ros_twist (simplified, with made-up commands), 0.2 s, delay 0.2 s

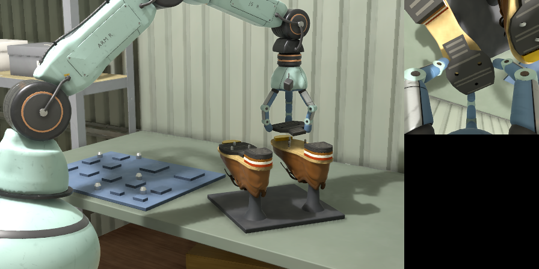R 524 -270 976, 0 0 -100, 3 100 0, 90, tips 0 -55 147, 45 26 147, -46 25 147. Base. Camera -780 -982 1295, 78 59 -23, 60 -80 -1

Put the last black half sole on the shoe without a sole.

twist: {linear: {x: 0.001, y: -0.026, z: -0.021}, angular: {x: 0.02, y: 0.02, z: 0.07}}
gripper: {position: 0.086}
thumb: {thumb_x: 0.000, thumb_y: 0.000, thumb_z: 0.000}
index: {index_x: 0.000, index_y: 0.000, index_z: 0.000}
middle: {middle_x: 0.000, middle_y: 0.000, middle_z: 0.000}
cmd_vel: {linear: {x: 0.000, y: 0.000}, angular: {z: 0.00}}
